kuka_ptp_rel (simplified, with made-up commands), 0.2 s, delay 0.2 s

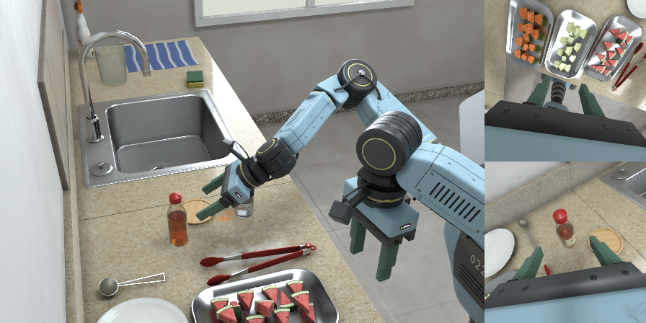R joints -36 132 33 106 -114 53 83, 574 -377 1081, 73 -28 -63, -36 -93 0, 90. L joints 140 12 -105 63 -45 110 -119, 413 74 1270, 0 2 -100, 15 -99 -2, 56. Torso joints 218. Camera 772 580 1841, -24 -80 -55, -96 29 0

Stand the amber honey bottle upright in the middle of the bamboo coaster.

R: PTP_REL {A1 -4.27, A2 1.71, A3 0.26, A4 -5.12, A5 -0.35, A6 -2.99, A7 -0.48}
R: GRIP(72.8)
L: PTP_REL {A1 0.03, A2 0.01, A3 0.01, A4 0.05, A5 0.02, A6 -0.01, A7 0.04}
